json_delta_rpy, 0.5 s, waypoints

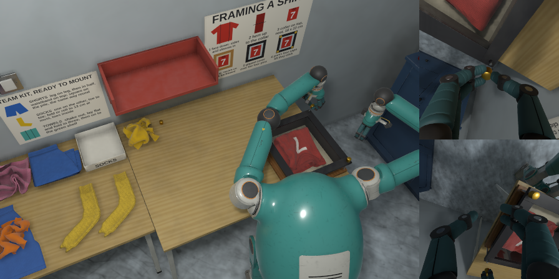R 385 -345 160, -1 1 -100, -69 72 1, 39, tips 0 -29 145, 12 27 146, -12 27 147. L 589 -175 138, 12 -14 -98, 69 72 -2, 6, tips 0 10 142, 12 -13 145, -12 -13 145. Base. Camera -543 450 1491, 58 -7 -81, -11 -99 1

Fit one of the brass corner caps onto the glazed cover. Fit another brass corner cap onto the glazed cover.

{"right": {"position": {"x": 0.0, "y": -0.1, "z": 0.0}, "rotation": {"roll": 0.1, "pitch": 0.0, "yaw": 0.0}, "thumb": {"thumb_x": 0.0, "thumb_y": -0.1, "thumb_z": 0.0}, "index": {"index_x": 0.0, "index_y": -0.7, "index_z": -0.1}, "middle": {"middle_x": 0.0, "middle_y": 0.2, "middle_z": 0.0}}, "left": {"position": {"x": 1.9, "y": -1.6, "z": -0.9}, "rotation": {"roll": 0.0, "pitch": -0.2, "yaw": -0.3}, "grip": 0.00, "thumb": {"thumb_x": 0.0, "thumb_y": -16.5, "thumb_z": -8.9}, "index": {"index_x": 0.0, "index_y": 13.9, "index_z": -5.7}, "middle": {"middle_x": 0.0, "middle_y": 14.8, "middle_z": -6.3}}, "base": {"forward": -0.1, "left": 0.0, "turn_left": 0.0}}
